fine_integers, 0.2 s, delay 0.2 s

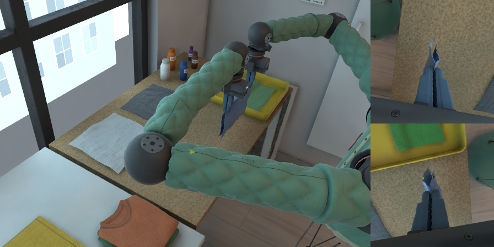R 584 -218 956, 0 1 -100, -100 -2 0, 2. L 581 -7 959, 0 0 -100, 100 2 0, 2. Base. Camera 225 941 1661, 38 -69 -62, -85 -52 6
58431,-21776,95616,-22436,21920,167,230,58107,-698,95932,-21935,-22418,10,232,0,0,0

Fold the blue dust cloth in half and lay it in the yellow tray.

57177,-29492,95488,-22388,22078,100,50,56928,-8410,95899,-21955,-22436,52,42,12,2,-3
